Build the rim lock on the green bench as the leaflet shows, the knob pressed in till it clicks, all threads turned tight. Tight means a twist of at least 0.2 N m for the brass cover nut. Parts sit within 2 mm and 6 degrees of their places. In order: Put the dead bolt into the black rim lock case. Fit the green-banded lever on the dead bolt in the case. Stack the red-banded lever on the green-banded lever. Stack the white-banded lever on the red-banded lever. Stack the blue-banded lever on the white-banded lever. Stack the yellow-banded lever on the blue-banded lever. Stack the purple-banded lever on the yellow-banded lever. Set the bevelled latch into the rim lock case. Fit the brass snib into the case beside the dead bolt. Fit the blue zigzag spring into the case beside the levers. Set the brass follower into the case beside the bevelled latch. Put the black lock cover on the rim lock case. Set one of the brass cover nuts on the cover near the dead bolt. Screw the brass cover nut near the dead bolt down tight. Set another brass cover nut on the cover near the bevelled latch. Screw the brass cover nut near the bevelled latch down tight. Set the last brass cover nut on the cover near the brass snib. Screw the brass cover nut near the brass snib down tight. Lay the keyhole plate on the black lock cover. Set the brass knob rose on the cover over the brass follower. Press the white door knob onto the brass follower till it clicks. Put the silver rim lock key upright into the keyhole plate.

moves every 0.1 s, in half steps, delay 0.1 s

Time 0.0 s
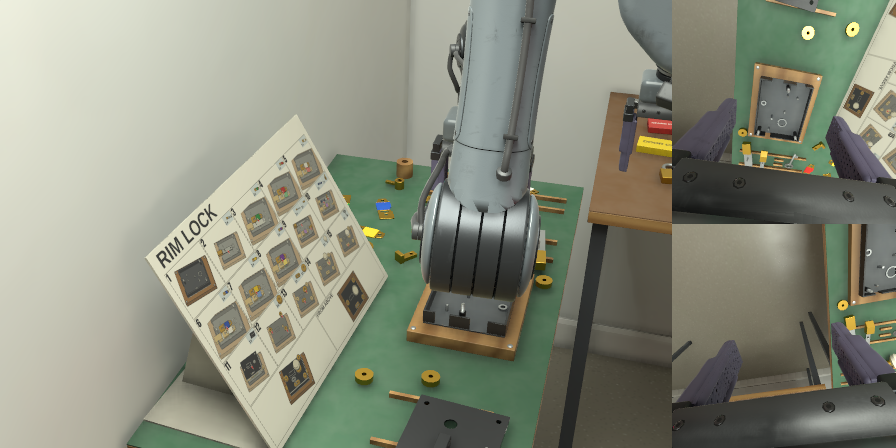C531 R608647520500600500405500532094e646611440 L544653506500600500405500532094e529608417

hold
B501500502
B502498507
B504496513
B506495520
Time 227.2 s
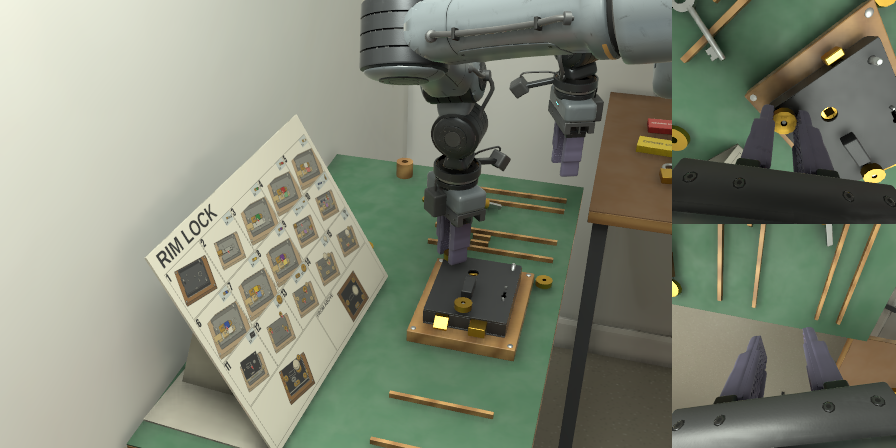C531 R593681587500600500493500600040e624575645 L542698547500600500536500407023e518588491

L500500500500518500500
hold
hold
L500500500500502500510
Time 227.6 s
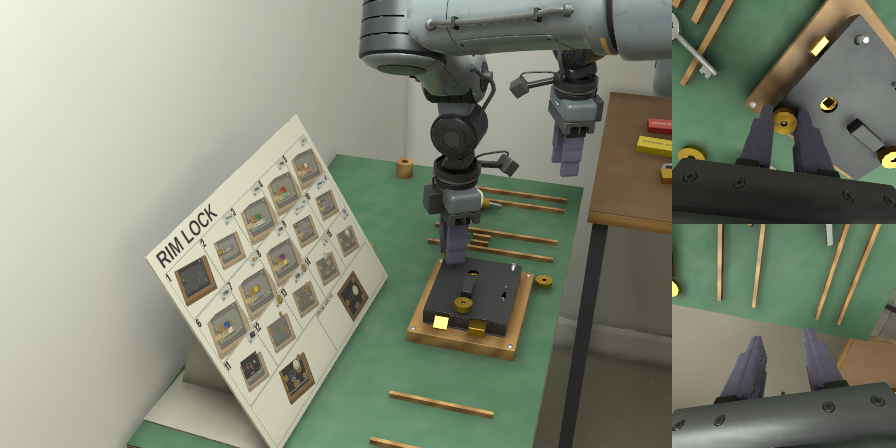C531 R593681587500600500493500600040e624575645 L542698547500600500519500402024e518586492

L500500500500502500508
hold
hold
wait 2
L500496500
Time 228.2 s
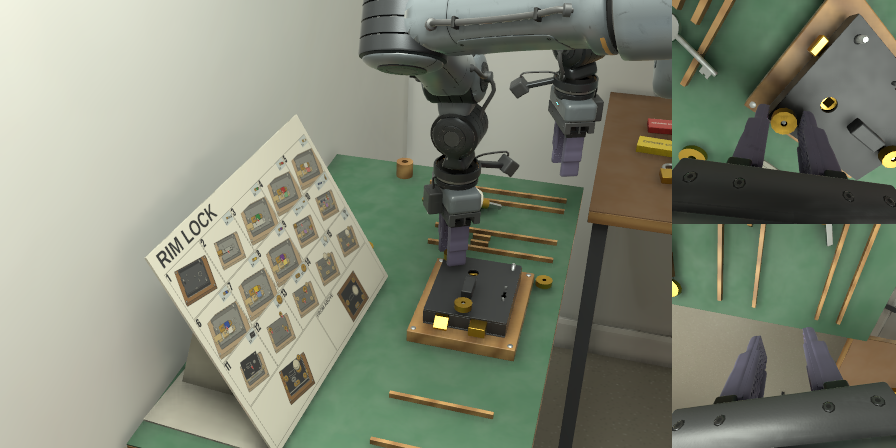C531 R593681587500600500493500600040e624575645 L542698547500600500519500402032e518586492

L500474500
R499500496500500500503 L499450496500498500500
R494504481 L496432480500482500500e471468470
R487510460 L492428458500462500508
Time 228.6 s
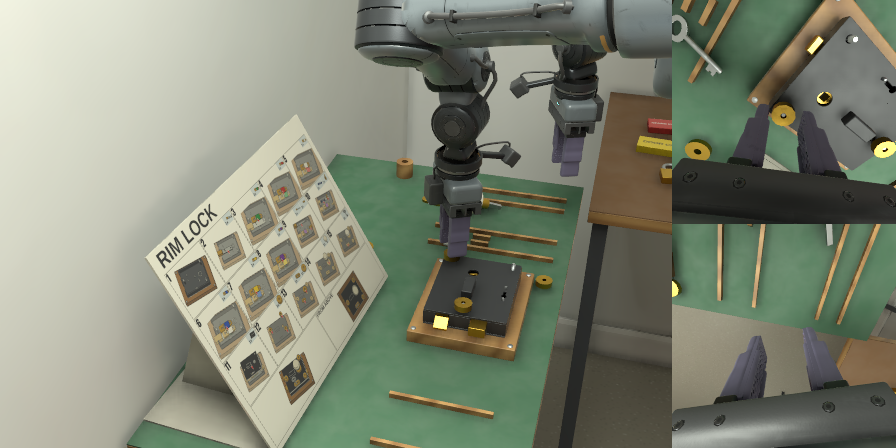C531 R593681586500600500494500600040e624575645 L542692547500600500519500402032e516582491

R477518432 L483450423500434500500
R471524413 L479478398500410500500
R467526401 L478496383499400498500
R467524401 L480500382499398498500
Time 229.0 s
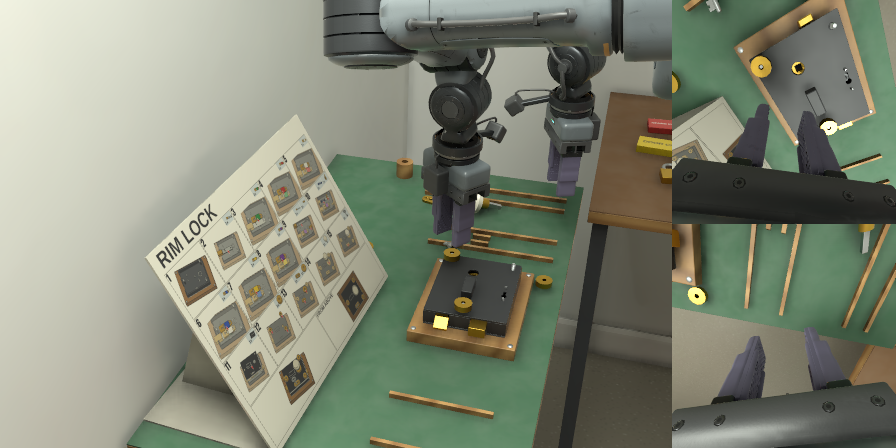C531 R588685573500600500493500600043e601584641 L539681531499600501562501422032e506580474

R468524403 L481502384500396500500
R469526407e392548403 L479502387500396500500
R477536423 L479502385499396498500
R484546446 L479500385499396498500
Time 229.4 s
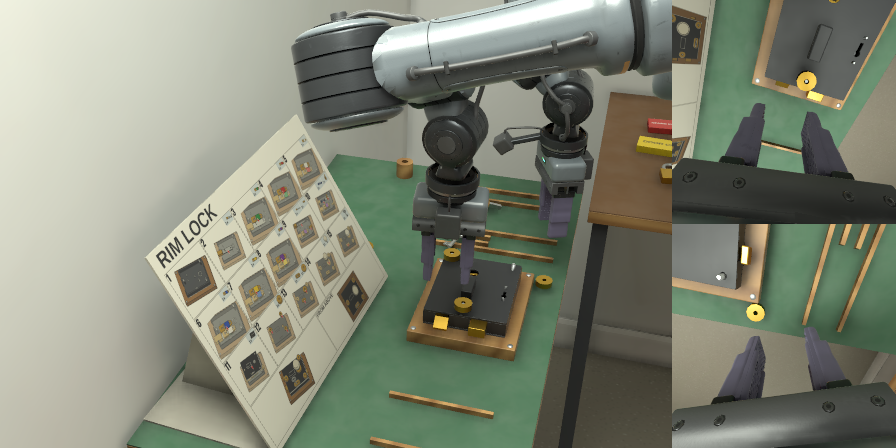C531 R581690551500600500494500600043e573597622 L535681505500600501599500490040e502583446

R494542475 L481500386500398500500
R498530494 L479502387498398501500e531490370
R499516503 L479502393499402498500e541482377
L480500401500410500500
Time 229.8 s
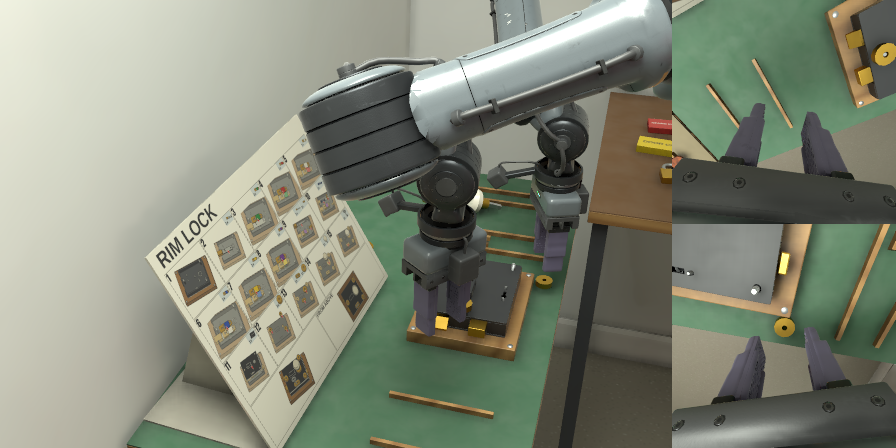C531 R579699544500600500493500600043e570604614 L530681480500600500577500564040e506583416

R500500500 L486500425498432501500
L493500454500458500500
L496500480500480500500
hold
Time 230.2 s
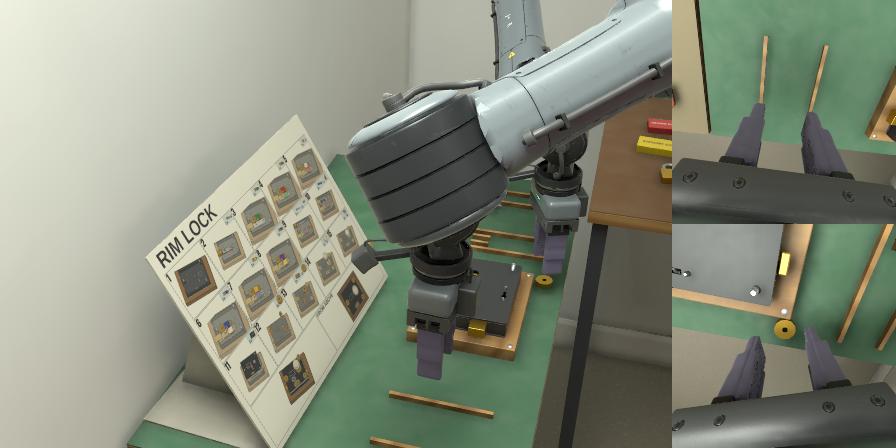C531 R579700544500600500494500600043e570604614 L527681463500600501533500594040e516580397

hold
hold
R500516500500508500495
R500532500500514500500
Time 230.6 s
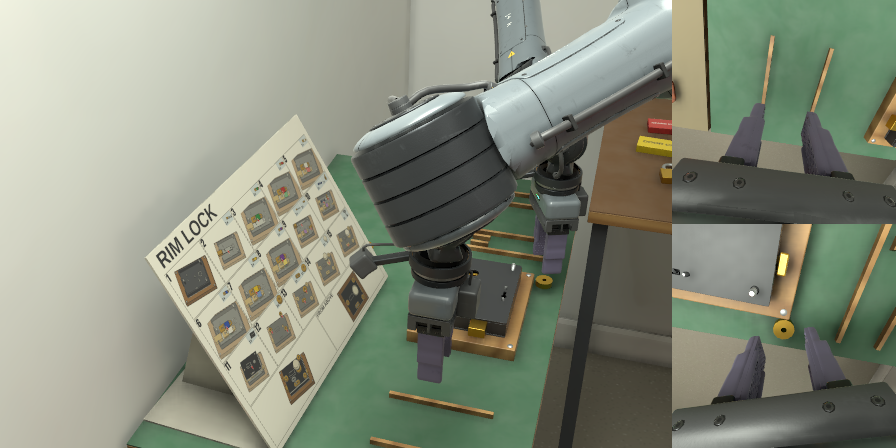C531 R579700544500600500493500600043e570604614 L527681462500600500531500595040e516580396

R502536499500512500500
R500534500500506500500
R498528501
R500522500500502500500
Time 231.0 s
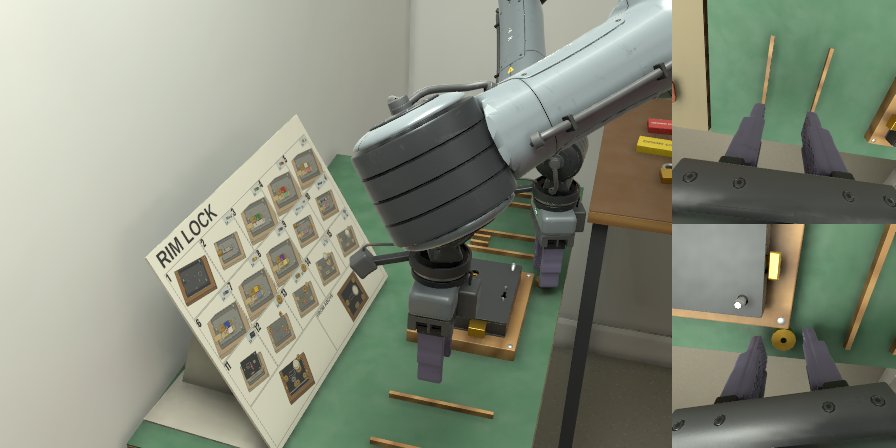C531 R579707544500600500501500600038e573608614 L527681462500600500531500595040e516580396

R500512500
R500504500
hold
R500500500500500500462
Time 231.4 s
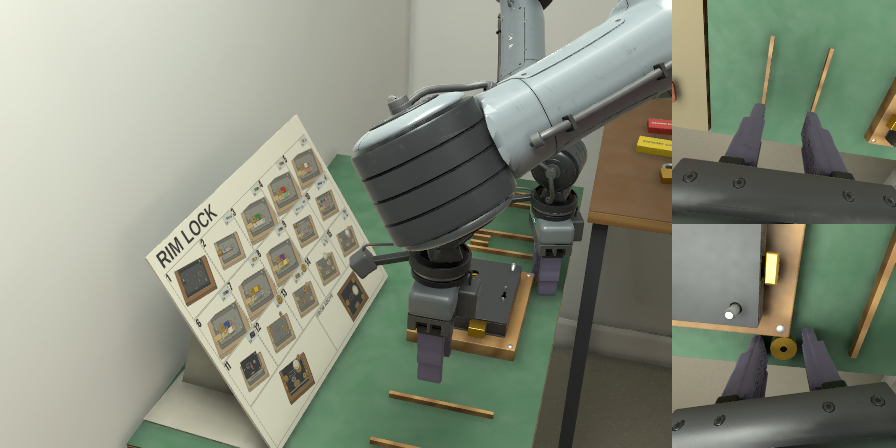C531 R579710544500600500502500600038e574609613 L527681462500600500531500595040e516580396

hold
hold
hold
hold
hold
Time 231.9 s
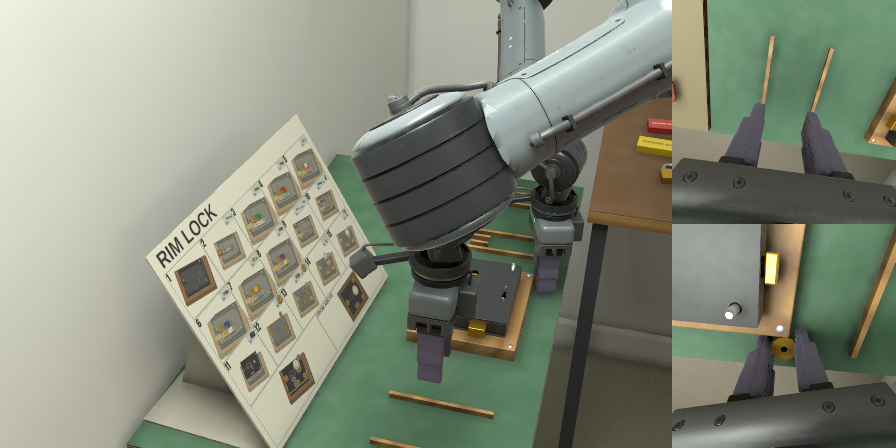C531 R579710544500600500502500600023e574609613 L527681462500600500531500595040e516580396

hold
hold
R500476500
R500448500
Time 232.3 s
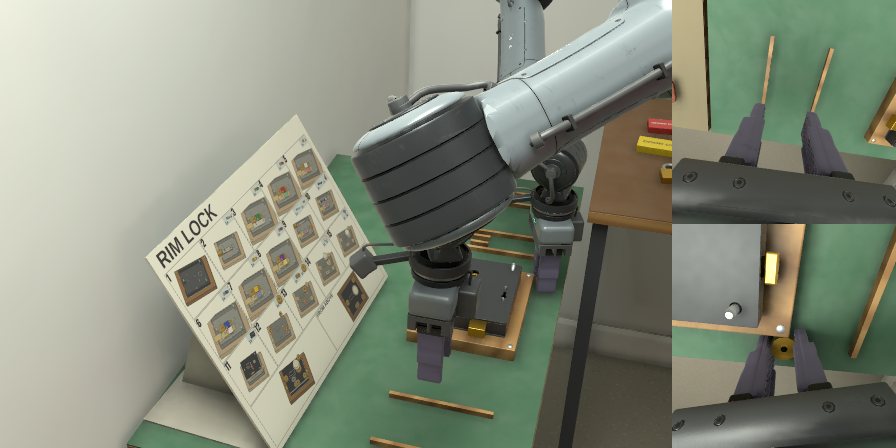C531 R579710544500600500502500600023e574609613 L527681462500600500531500595040e516580396

R498426501500498500500e475466502
R498418501500492500500
R492440496502458499500
R487470494502420499500
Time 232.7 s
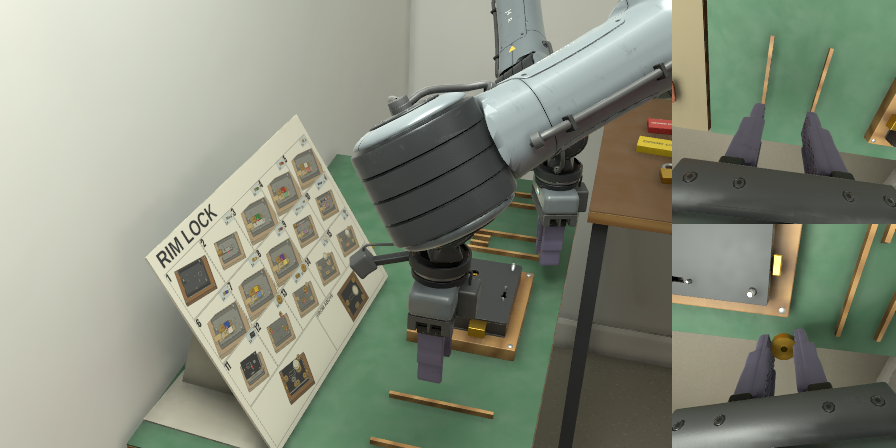C531 R579695544500600499500501600023e569602615 L527681462500600500531500595040e516580396

R483490493500402500500
R482498496499396498500
R482500496499396498500e475474487
R481500494498396501500
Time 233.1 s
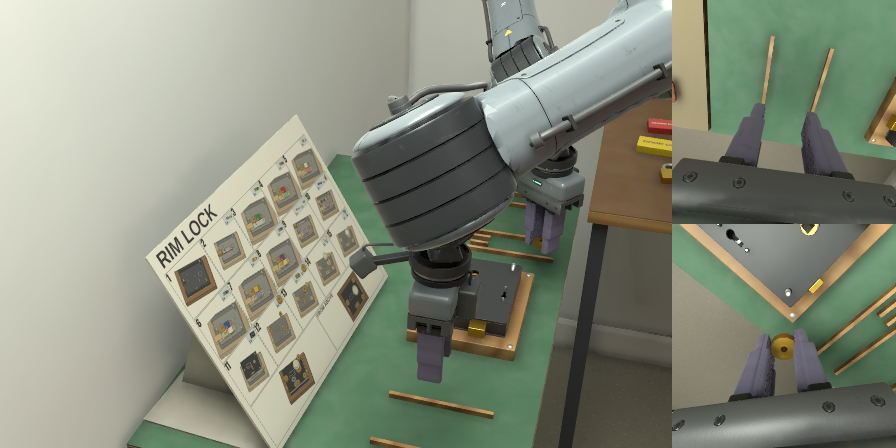C531 R575691543500600500435500576023e563597611 L527681462500600500531500595040e516580396

R483500493498394501500
R485500494500394500500
R481500494500396500500
R481500494499396498500
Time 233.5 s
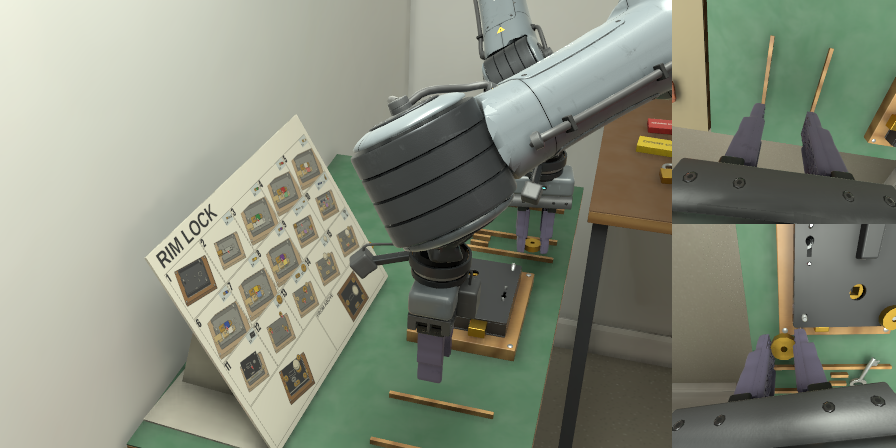C531 R571691541500600500400500505023e558592608 L527681462500600500531500595040e516580396

R482500496499394498500e477470480
R484498495498396501500e477466480
R484498495498402501500e481472481
R485502494500414500500
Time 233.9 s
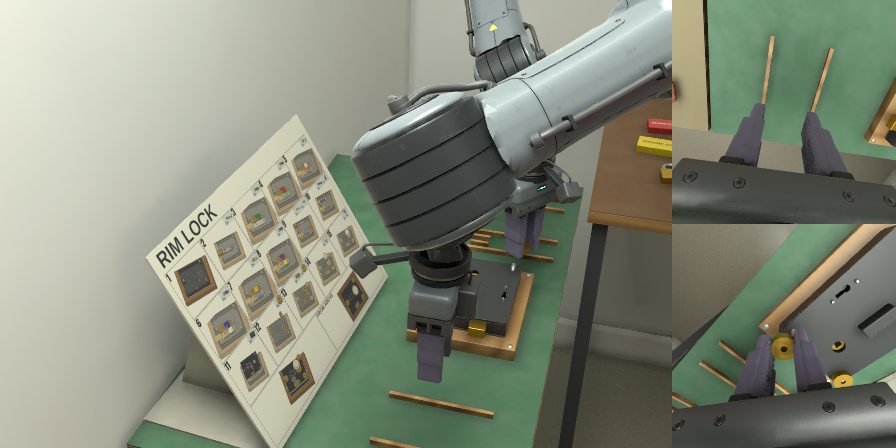C531 R568691540501600500421501439023e553586604 L527681462500600500531500595040e516580396

R490514495500444500500
R496524499500476500500
R500516500500492500500
R502504499
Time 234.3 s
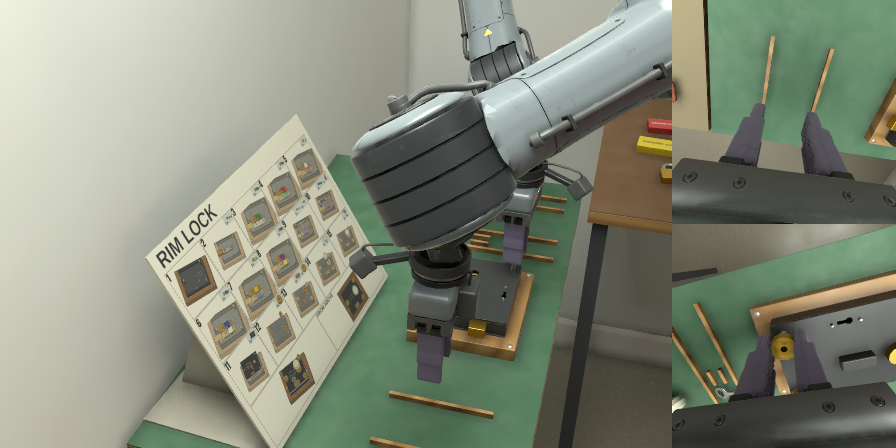C531 R565694539501600500463500407023e551584601 L527681462500600500531500595040e516580396

hold
hold
R500500500
R500504500
R500506500499500498500
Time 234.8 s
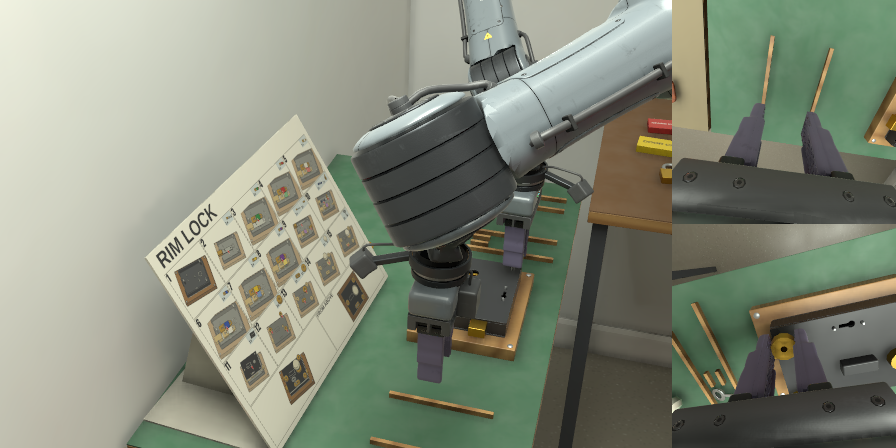C531 R565695539501600500464500407023e551585601 L527681462500600500531500595040e516580396

R500506500
R498504501
R500504500
R500504500
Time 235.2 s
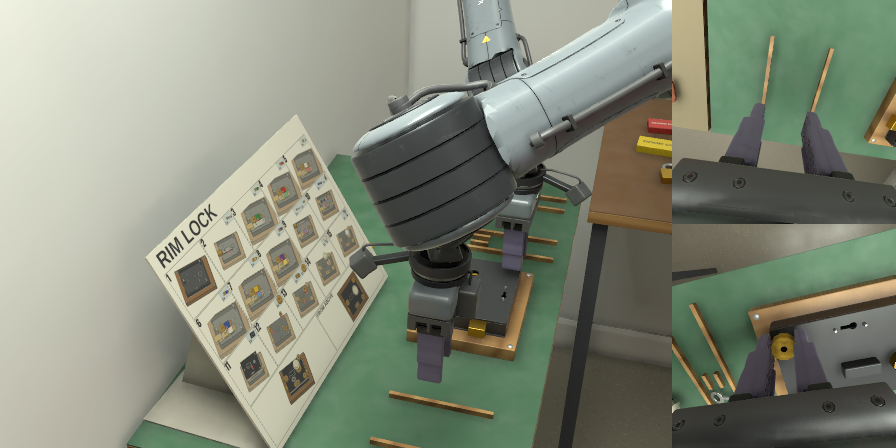C531 R565696539502600500464500407023e551586601 L527681462500600500531500595040e516580396

R500504500
R500506500
R500506500
R500504500
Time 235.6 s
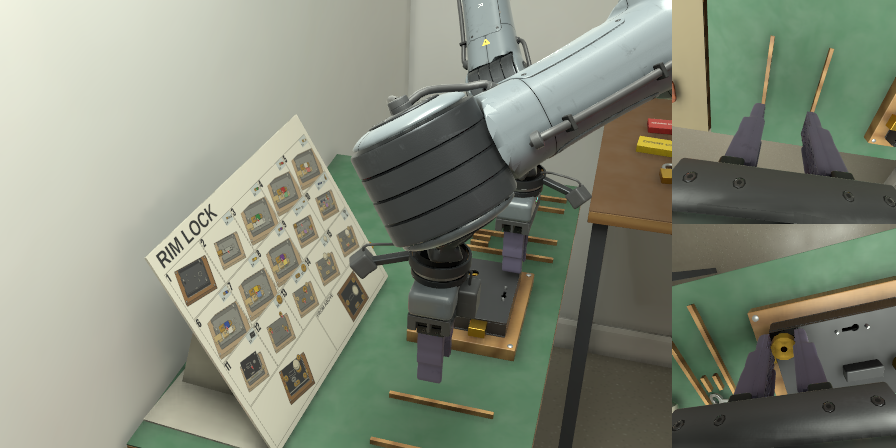C531 R565697539502600500464500407023e551586601 L527681462500600500531500595040e516580396

R500502500
hold
hold
R500502500500534500500
R500502500500570500500
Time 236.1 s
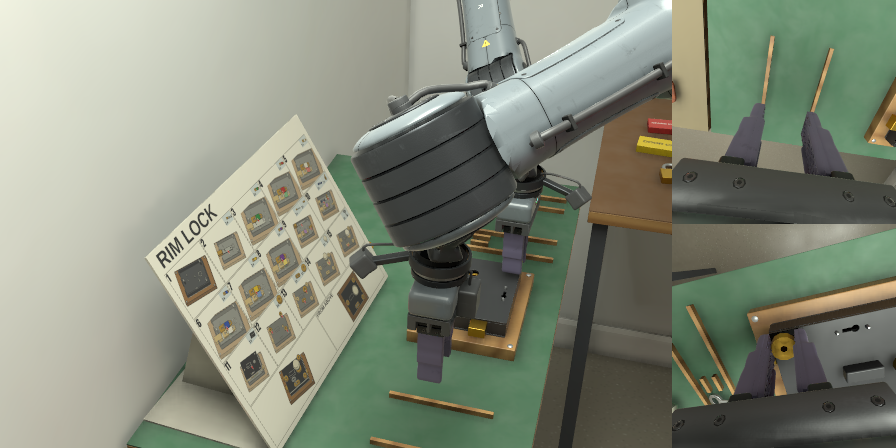C531 R565698539502600500461500408023e551587601 L527681462500600500531500595040e516580396

R500502500500592500500
R500502500500608500500
R500502500500616500500
R500502500500618500500
